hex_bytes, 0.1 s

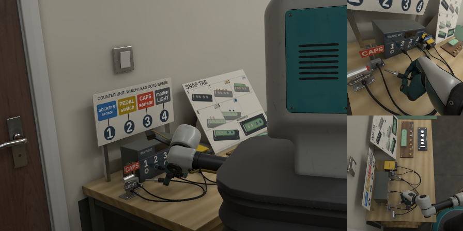R -58 518 1216, -37 93 6, 16 0 99, 0, tips 18 36 106, 19 54 107, 7 43 66, -10 40 59, -21 40 53. Base. Camera 540, -2 24 97, 100 7 0

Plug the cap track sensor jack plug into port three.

7F88477907C37EA8BBFFF8008008008008008008008077F4800800800800800800800800800
